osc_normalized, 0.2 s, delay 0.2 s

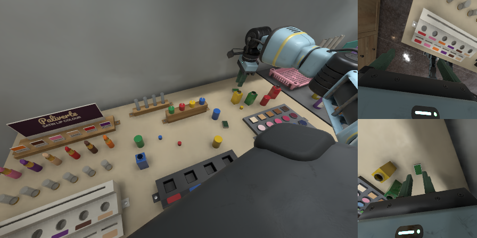R 535 -616 841, 1 1 -100, 84 -54 0, 27. L 335 369 978, 0 0 -100, 0 -100 0, 110. Base. Head -32 50. Camera 197 -41 1254, 54 -34 -77, -53 -85 0

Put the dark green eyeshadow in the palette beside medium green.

[0.001, 0.001, -0.004, 0.000, 0.000, 0.000, 0.52, 0.000, 0.000, 0.000, 0.000, 0.000, 0.000, -1.00, 0.000, 0.000, 0.000, 0.000, 0.000]
